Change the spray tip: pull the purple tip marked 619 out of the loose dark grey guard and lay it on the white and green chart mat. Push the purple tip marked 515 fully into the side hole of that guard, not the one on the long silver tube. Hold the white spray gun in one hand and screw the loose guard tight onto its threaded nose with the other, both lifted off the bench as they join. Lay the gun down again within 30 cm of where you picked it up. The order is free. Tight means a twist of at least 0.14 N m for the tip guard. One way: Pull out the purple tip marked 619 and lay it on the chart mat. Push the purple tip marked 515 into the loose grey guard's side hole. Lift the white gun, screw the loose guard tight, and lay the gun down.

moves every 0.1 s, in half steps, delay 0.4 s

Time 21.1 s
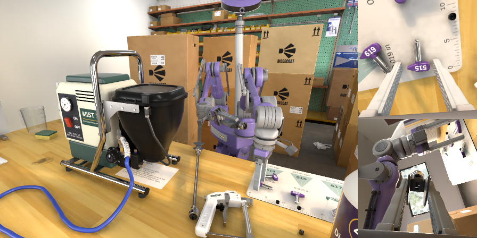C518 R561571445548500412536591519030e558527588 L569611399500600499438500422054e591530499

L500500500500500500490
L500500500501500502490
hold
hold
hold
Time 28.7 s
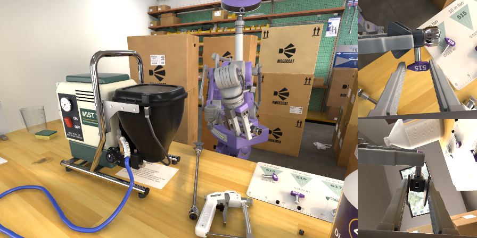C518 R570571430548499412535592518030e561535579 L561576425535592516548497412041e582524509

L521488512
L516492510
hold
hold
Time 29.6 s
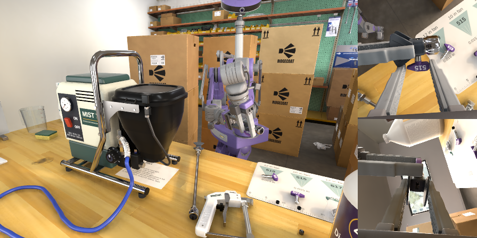C518 R571570431550499413535592519030e561535579 L565575427534593515548497412041e585520513

hold
L519488513
L525486517
hold
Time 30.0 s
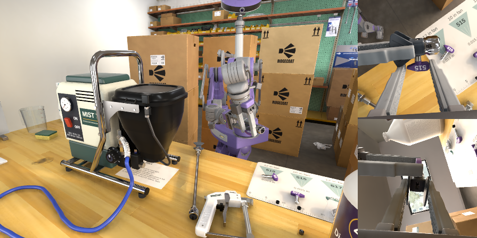C518 R572570431550499414534592519030e561534579 L566574427533593515549496413041e585519514

L520486515
R469510486
L519488513
L519488513
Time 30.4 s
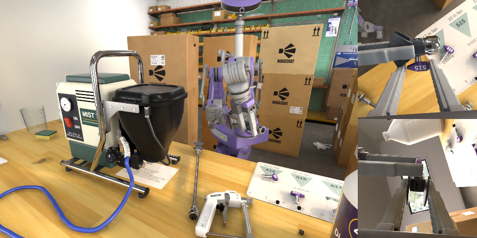C518 R573570432551499414534592519030e562534579 L567574428533593514549496413041e586518515

L510492508
L502496504
L496500500
L492502497
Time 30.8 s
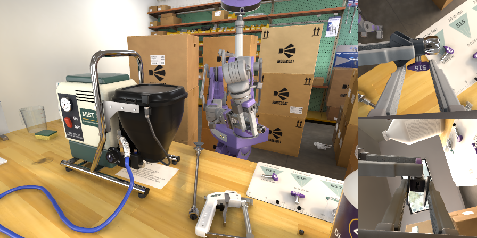C518 R573570432551499414534592519030e562534579 L567574428533593514549496413041e586518515

L489504496
L489506494501500497513
L493504494
L497502497
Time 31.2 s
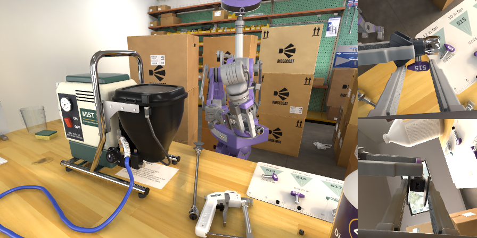C518 R571571431549499413535592519030e561535579 L565575427534593516548497413041e585520513

hold
hold
hold
L497498499
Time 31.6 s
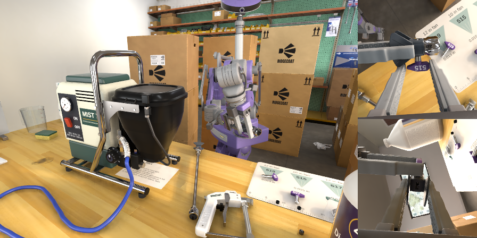C518 R569571430548500412535592519030e561535579 L563575426535592516548497413047e583522511

L486482493
R499500503 L469468481496498502500
R488500521 L450484455479490512500
R474498543 L437510430457482522500
R460490567496496495500 L435532416444474532500
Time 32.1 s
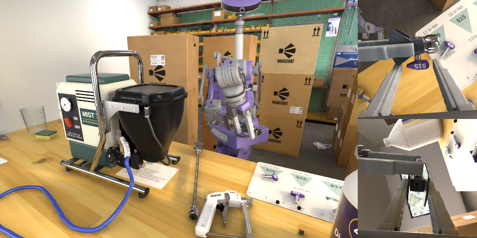C518 R569571430548500412535592519030e561535579 L562575426535592516548497413054e583522511

R447482582492494493500 L434548409438468542500
R437470584488490488500 L434554405439466548500
R432460582485488483500 L434552405441468554489
R429454579483484477500 L434550405447472557500
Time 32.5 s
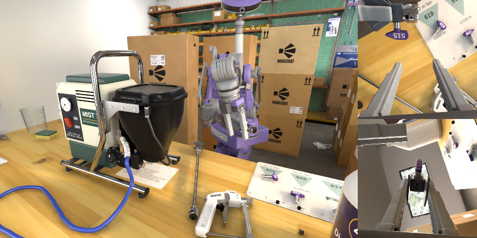C518 R565571437548499412536592519030e560532582 L551574414524597499558485420054e580526507

R429450579481482478500 L438548410452476558500
R431452574481484478500 L447548419462480551500
R438458566482486480500 L457548432474486539500
R452468549487488486500 L469542448486494522500
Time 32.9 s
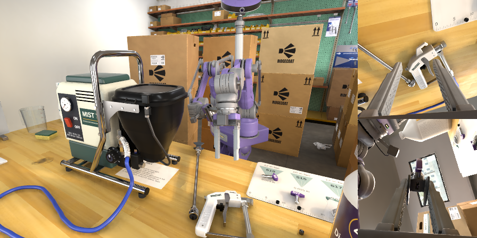C518 R551564455553486417544589513030e554526590 L536585394493591459582481445054e583520513

R469478532491490491500 L482532466493498510500
R486488517 L492516484
hold
hold
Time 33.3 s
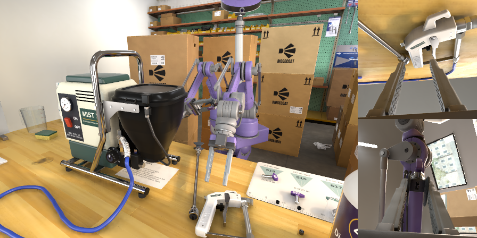C518 R537554471559467426556583508030e547527594 L525595377473572437591499459043e582523510

hold
R499500498
hold
L497508493
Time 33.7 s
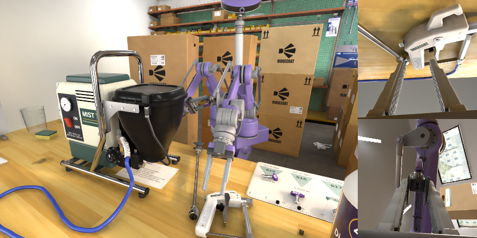C518 R535552474560464429558581507030e545527594 L523598374471571435591500460043e581527506

L491522480
L485532467500498500500
L482540462
L484538466
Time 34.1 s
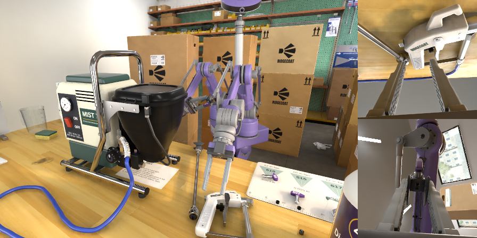C518 R534552474560464429558581507030e545527594 L523598374471571435591500460043e581527506

L487528473
L492516484
hold
hold
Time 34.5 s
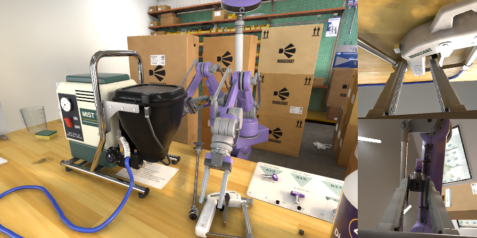C518 R534552474560464429558581507030e545527594 L520606367472571435592500460043e578534500

L500500500500500500460
L500500500500500500460
L500500500500500500460
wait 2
L502500499500498500461
L502500499
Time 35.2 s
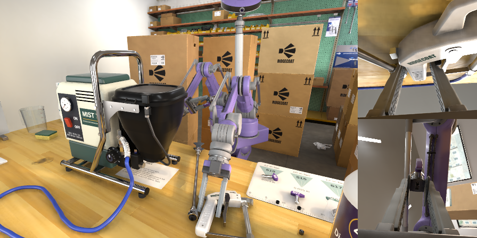C518 R534552474560464429558581507030e545527594 L519609364472571435592500460043e577540496

L502500499500500500500
hold
hold
L504476505
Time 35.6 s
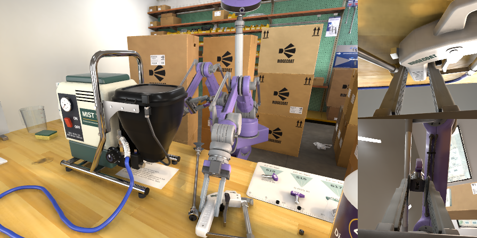C518 R534552474560464429558581507030e545527594 L519609364472571435592500461032e577540496

L510448511
L516418519503498505500
L519396527504496514500
L523386531508494527500
L528388531513492538500
L531398530516490543500
L535408528517490547500
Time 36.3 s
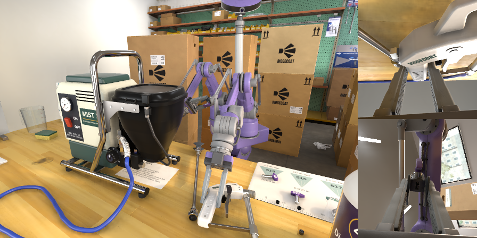C518 R534552473560464429558581507030e545527594 L520600365471571436592503461032e579534500

L539416526517490547500
L541422523517488547500
L547426520517488547500
L549432521517490547500
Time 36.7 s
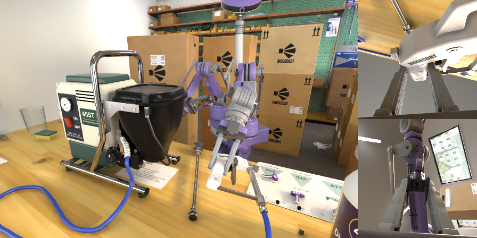C518 R534552474560464429558581507030e545527594 L526577372456567441590531469032e587524507

L554436521517490547500
L557440522518488549500
L558446521518488549500
L561452522517488547500
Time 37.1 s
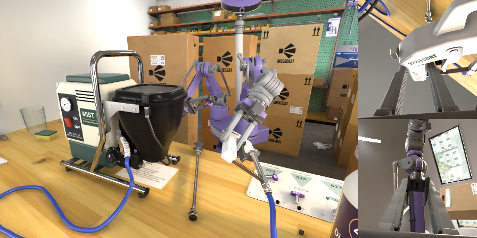C518 R534552474560464429558581507030e545527594 L535560377438556445574565483032e594517513

L561456522517490547500
R504498500 L561460522516490548500
R516498488 L564466523517488547500
R533500476 L565472525518488549500
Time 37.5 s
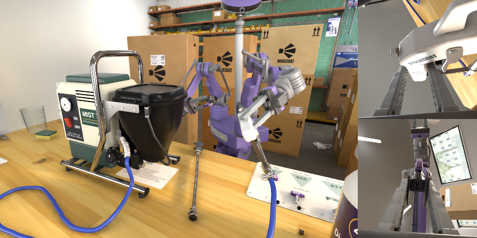C518 R534552474560464429558581507030e545527594 L547547381425537446545589499032e600513519

R545500468 L561478527518490549500
R549500464 L561484527518490549500
R549498462 L559488528518488549500
R549498462499500498500 L556490531518488549500
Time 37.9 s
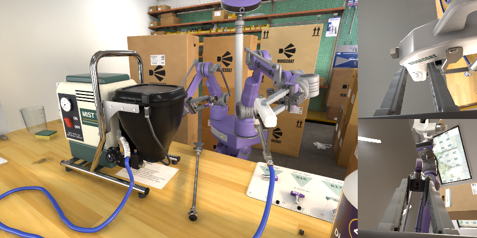C518 R536552472560464429558581507030e545527594 L560539386420516443510598514032e605510524

R549500464 L553494533518490549500
R549500464 L551500534518490549500
R549500464 L547504535517488547500
R548498465 L542506538517488545500
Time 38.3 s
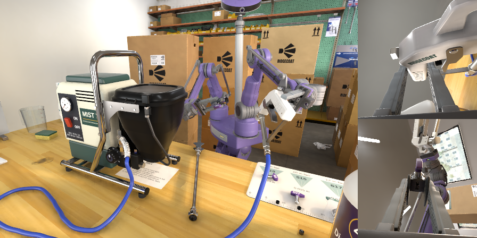C518 R546552464560464429558581507030e549529590 L574536392422495437472592527032e607508528

R539498471 L531506530512492536500
R531500477 L520504519509496524500
R518500487 L509500509506496513500
R505498497498500501500 L502498504501498506500
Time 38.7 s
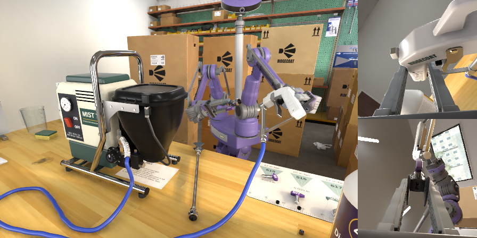C518 R557552456560463429558581507030e553531586 L586536399433478429439571535032e607507533

hold
L500496500501500502500
hold
hold
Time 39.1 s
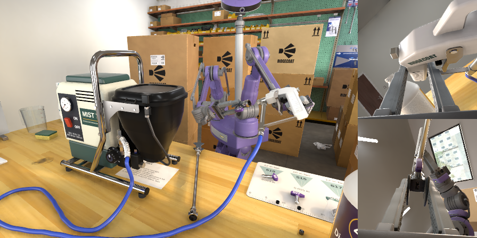C518 R564552450560463429559581507030e555532583 L591538404441471424425555537032e607506536

hold
L498496501500500504500
hold
hold
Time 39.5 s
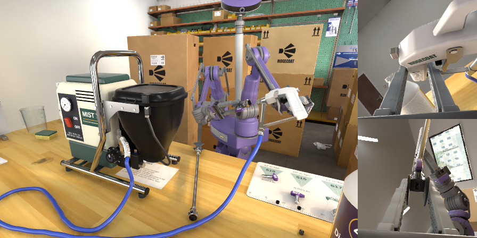C518 R564552450560463429558581507030e555533583 L591538404441471424425555537032e607506535

R499498503
hold
L501496502
hold
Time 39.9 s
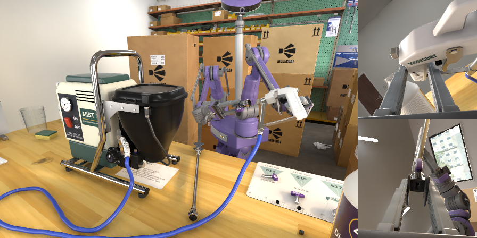C518 R564552450560463429558581507030e555533583 L590538404441470425425554537032e607506535

R506498493
R513494481
R518490472
R519490474
R516492482
R511492490
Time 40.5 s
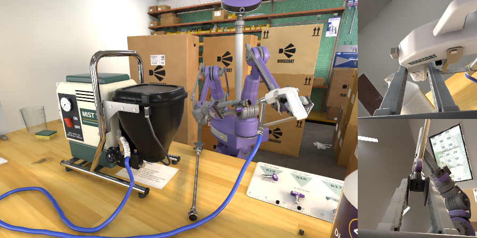C518 R564552450560463429558581507030e556533583 L590538404441470425425554537032e607506535

R507494497
R504496498
R501496497
R500500496
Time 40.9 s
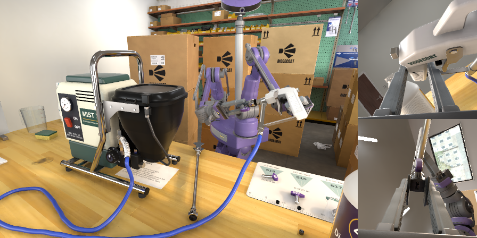C518 R568550444560463429558581507030e557535580 L591538404441470425425554537032e607506535

R499502494
R498502492
R498500492498498501500
R497500493494492501500 L499496503501500502500
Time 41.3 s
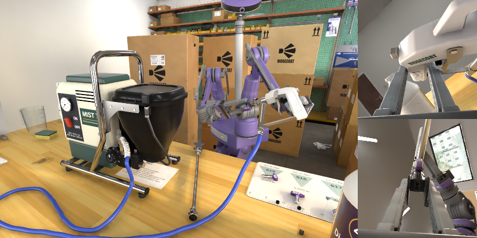C518 R569549443560463429558581507030e558535580 L591538404442470424425554537032e607506535

R497500493490488498500
R497500495490486498500 L499496503
R500500496488488499500
R501500497488488499500
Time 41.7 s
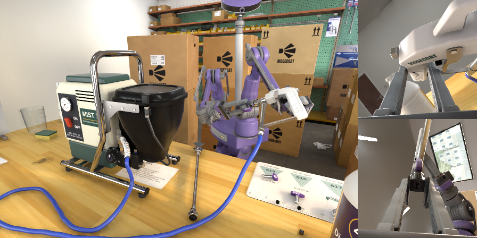C518 R569550442561462430558581507030e557537578 L591538404442470424425555536032e607506535

R504498498493490499500
R504496498
R506494499
R506494499
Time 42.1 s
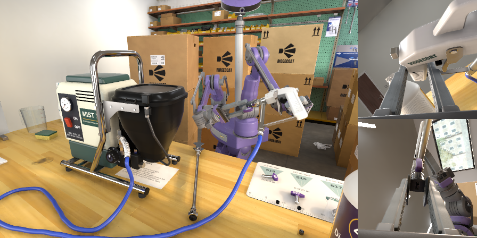C518 R568550440568456441558581506030e555547572 L590538404442470424425555536032e607506535

hold
R504498498
hold
hold
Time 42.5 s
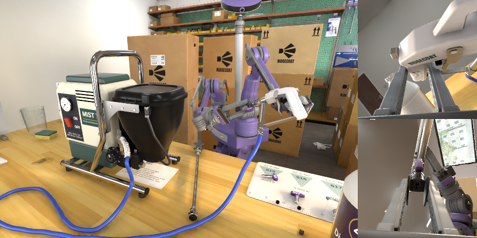C518 R569549440570454445558581506030e555551570 L591538404442471424425554537032e607506535

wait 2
R503498501515490489500 L497496503499502503500
R503500501532478474500 L496496502497502503500
R502500499551466459500 L496494502494502505500
R502498499564456448500 L496492500494504505500
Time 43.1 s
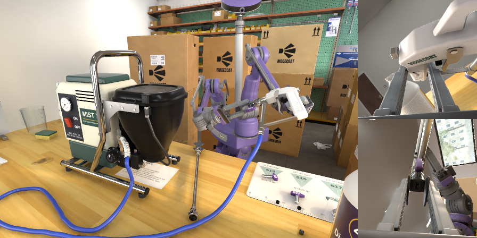C518 R569549440570454445558581506030e555551570 L591538404442471424424554537032e607506535

R504498498571452443500 L496492500494504505500
R504498498572450442500 L497492499493504508500
R505498497572450442500 L497494499493504508500
R505498497572452442500 L497494499494504507500
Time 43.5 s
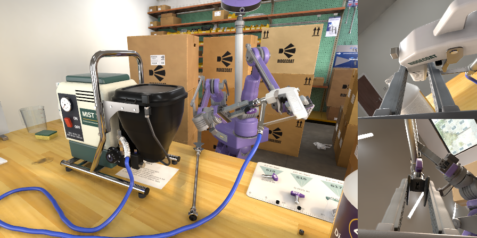C518 R569549440570454445570559539030e555552570 L590537404441467426424554537032e607506534

R505496497572452442500 L497492499494504505500
R505496497571450443500 L499490498492504506500
R505496496571452443500 L498492496493504508500
R505496496572452442500 L498494496494504507500
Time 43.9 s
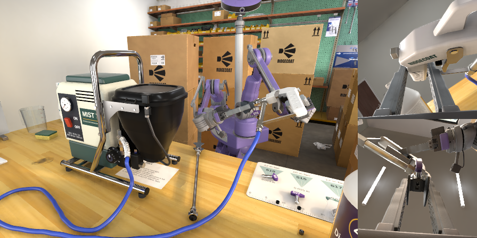C518 R570550439569453445560494580030e555552570 L590536403440462430423552537032e608508530

R505496496572450440500 L498492496494504505500
R505496496572450440500 L499492498492504506500
R504496494572452442500 L500492496493504508500
R504496494571452443500 L500492496493504508500
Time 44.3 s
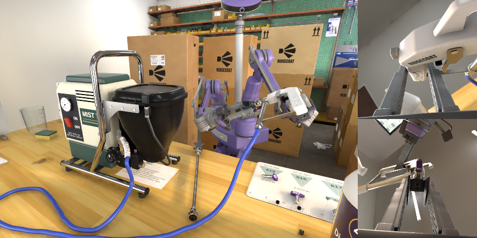C518 R571549438569454444514433573030e556553569 L590535402440456434422551537032e609509526

R504498494570452441500 L498492496492504506500
R504496494572452440500 L498492496494504505500
R504496494572452440500 L500492496494504505500
R505496496572452440500 L501492497493504508500
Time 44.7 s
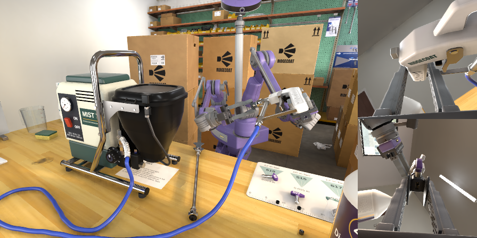C518 R571549437569454444459412522030e556553569 L590534401439451438421550537032e609511522

R504496494572452442500 L501492497493504508500
R504496494572452442500 L499492498492504506500
R504498494572452440500 L499492498492504506500
R504498494572452440500 L499494498492504506500
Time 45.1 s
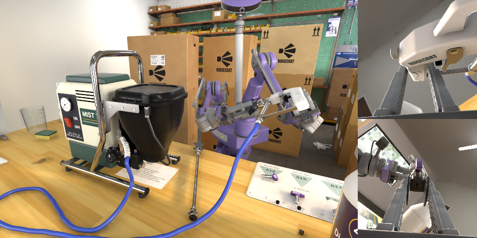C518 R572549435569454444429443459030e556555568 L590533399439446442421549537032e610513518

R505498496572452442500 L500492500492504506500
R503498497572452442500 L498492501492504506500
R501498497572452442500 L498492501492504506500
R501498497572452442500 L498492501492504506500
